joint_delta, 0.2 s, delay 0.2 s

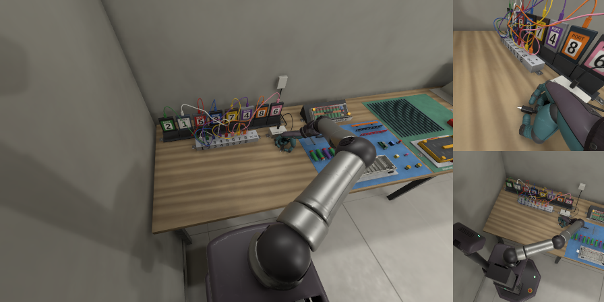R joints 56 83 38 46 2 75 -75, 547 -267 -3, -30 36 -88, 77 64 0, 13, tips 17 28 106, 17 67 108, 7 44 74, -10 40 66, -22 39 59. Torso joints 686. Base. Camera 16 137 765, 60 -12 -79, -19 -98 0

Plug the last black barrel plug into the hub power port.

R499503500497501502501492t500505500i501495500m500500500r500500500l500500500 B500500500
